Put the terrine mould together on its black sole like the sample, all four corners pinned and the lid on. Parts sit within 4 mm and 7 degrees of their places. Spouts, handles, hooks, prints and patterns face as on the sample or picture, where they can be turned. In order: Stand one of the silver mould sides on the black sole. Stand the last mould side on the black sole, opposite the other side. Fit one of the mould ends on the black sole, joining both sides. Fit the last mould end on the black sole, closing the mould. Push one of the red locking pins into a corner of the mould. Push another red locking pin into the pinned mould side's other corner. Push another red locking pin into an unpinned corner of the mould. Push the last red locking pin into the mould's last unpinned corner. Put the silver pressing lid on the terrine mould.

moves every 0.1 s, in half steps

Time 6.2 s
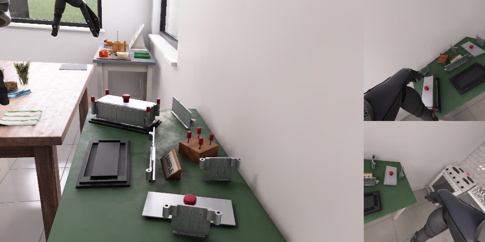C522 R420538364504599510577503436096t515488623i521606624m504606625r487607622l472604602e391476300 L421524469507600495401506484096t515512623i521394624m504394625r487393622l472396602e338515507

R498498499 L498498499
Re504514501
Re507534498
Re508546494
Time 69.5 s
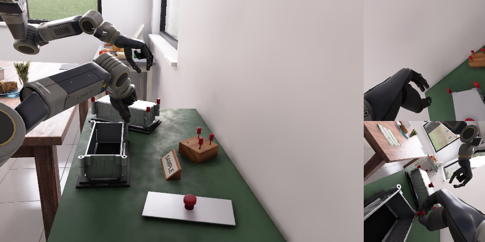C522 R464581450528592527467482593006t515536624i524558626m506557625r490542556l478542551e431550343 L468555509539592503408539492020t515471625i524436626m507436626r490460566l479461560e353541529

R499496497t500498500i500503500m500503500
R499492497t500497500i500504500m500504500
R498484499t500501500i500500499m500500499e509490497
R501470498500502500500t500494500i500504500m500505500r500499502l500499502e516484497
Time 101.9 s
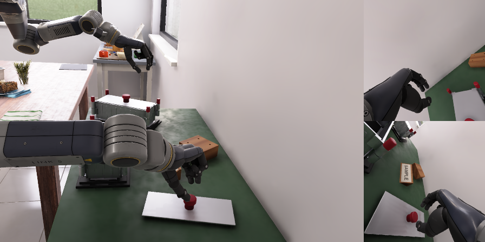C522 R512590378546589506532477592035t515521624i524572626m506572625r490541566l478539560e409555331 L468555509539592503408539492020t515471625i524436626m507436626r490460566l479461560e353541529

hold
R497508497
R497520497498500499500
R496530499499502497500
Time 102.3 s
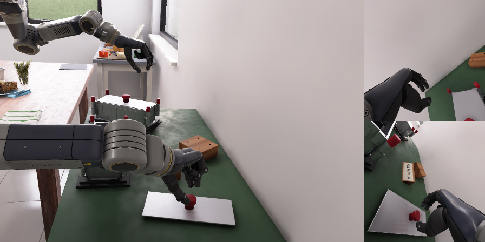C522 R512593377546589505533478592035t515521624i524572626m506572625r490541566l478539560e409555331 L468555509539592503408539492020t515471625i524436626m507436626r490460566l479461560e353541529

R498536499t500504500i500495500m500496500
R498530499t500505500i500494500m500495500
R498518499t500505500i500494500m500495500
Rt500504500i500494500m500495500
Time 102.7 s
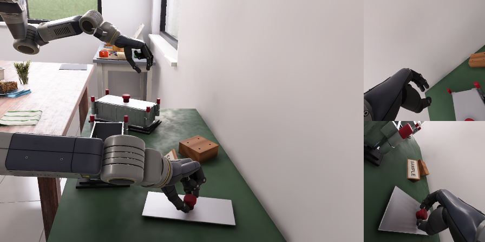C522 R512598378547588505533477592025t515526624i524566626m506568625r490541566l478539560e407557334 L468555509539592503408539492020t515471625i524436626m507436626r490460566l479461560e353541529

Rt500504500i500494500m500498500
R498500499t500504500i500499500m500501500
Rt500505499i499497499m500498499
Rt501511497i499495498m500494498r500500497l501500498
Rt501515495i499491497m499491497
Rr500500497l501501497
R498496499t501514496i499491498m500491497r500500497l501500497
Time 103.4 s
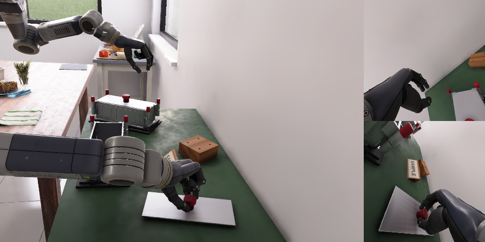C522 R512599377547588505533477592019t515530624i524563625m506565625r490540563l479539557e407557334 L468555509539592503408539492020t515471625i524436626m507436626r490460566l479461560e353541529

R498486499
R498472499r500500497l500500498e505490485
R498448499
R496430499m499492497r500501497l500500498
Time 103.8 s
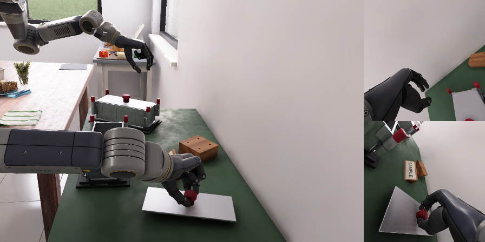C522 R512593378547588505533477592019t515529624i525562626m507565625r490540560l479539555e408555331 L468555509539592503408539492020t515471625i524436626m507436626r490460566l479461560e353541529

R496436499
R496454501t501515496r500501497l500501498
R497476501
R498490499
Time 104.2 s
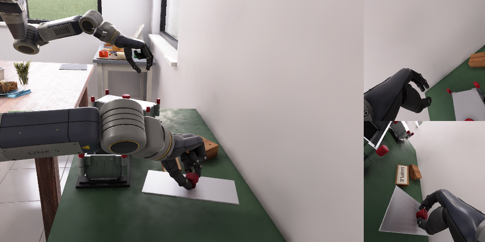C522 R512583377547588505533477592019t515529624i525562626m506565625r490541557l478540552e409553329 L468555509539592503408539492020t515471625i524436626m507436626r490460566l479461560e353541529

R498496499r500501499l500501499
hold
hold
R492492504500496500500
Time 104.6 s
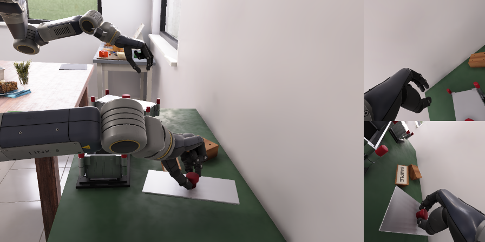C522 R512583378547588505533477592019t515529624i525562626m506565625r490542556l478541551e409553329 L468555509539592503408539492020t515471625i524436626m507436626r490460566l479461560e353541529

R487486508500490500500
R477478513500482500500
R468470519500474500500
R462464525500468500500
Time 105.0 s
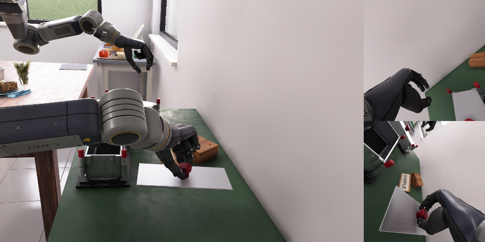C522 R507579381545588512518477596019t515529624i525562626m506565625r490542556l478541551e410552328 L468555509539592503408539492020t515471625i524436626m507436626r490460566l479461560e353541529

R458460530501464498500e516480482
R456458532501462498500
R454460531500462500500
R453460533500462500500
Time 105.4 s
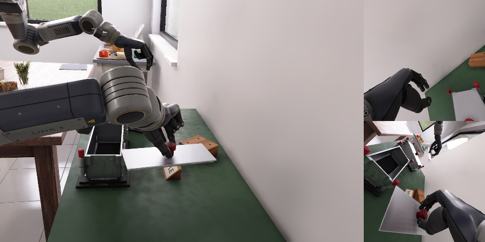C522 R499571388541588523494477597019t515529624i525562626m506565625r490542556l478541551e413548324 L468555509539592503408539492020t515471625i524436626m507436626r490460566l479461560e353541529

R453462533500460500500
R453464535502460501500
R453464535502462501500
R453466535500462500500e531478496
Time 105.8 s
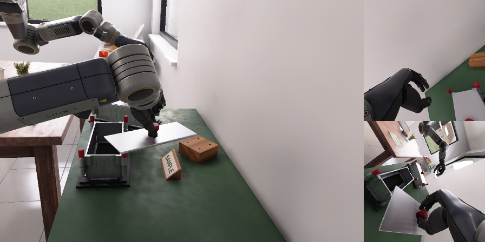C522 R487563397532588536462477590019t515529624i525562626m506565625r490542556l478541551e418545323 L468555509539592503408539492020t515471625i524436626m507436626r490460566l479461560e353541529

R453468535500462500500e535476497
R452472537500462500500e535480503
R450474536502462501500e533484509
R449476538502462501500e534486513
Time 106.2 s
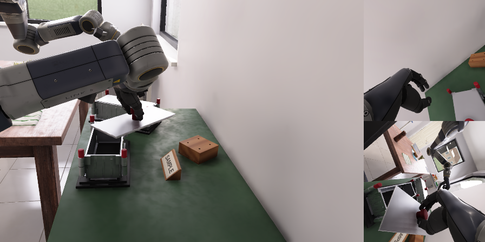C522 R476557405520588544438477575019t516529624i525562626m506565625r490542556l478541551e425541324 L468555509539592503408539492020t515471625i524436626m507436626r490460566l479461560e353541529

R449482538500462500500e535486516
R449490538500462500500e534488518
R449498538500462500500
R452508537502462501500
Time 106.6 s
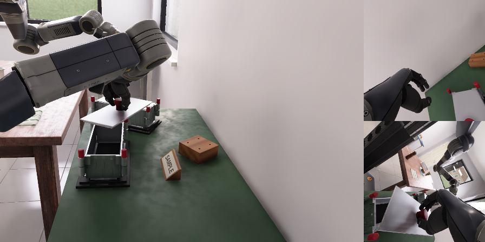C522 R466556413509588547421477557019t515529624i525562626m506565625r490542556l478541551e432539328 L468555509539592503408539492020t515471625i524436626m507436626r490460566l479461560e353541529

R455520534502462501500
R461534529501462503500
R469544523499462502500
R480552516500464500500e527496532
